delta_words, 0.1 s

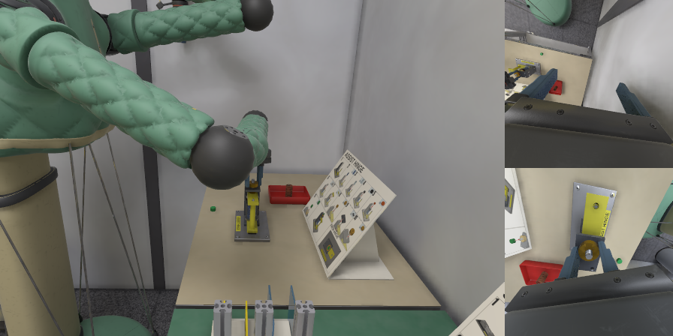R 17 431 1072, 0 100 0, -91 0 -41, 35. L -315 -38 1564, 0 100 0, -2 0 100, 110. Base. Camera 602, 1 33 94, 100 -3 0

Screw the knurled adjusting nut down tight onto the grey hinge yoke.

R left 1 tipaway 0 open 12 L right 0 B500500500
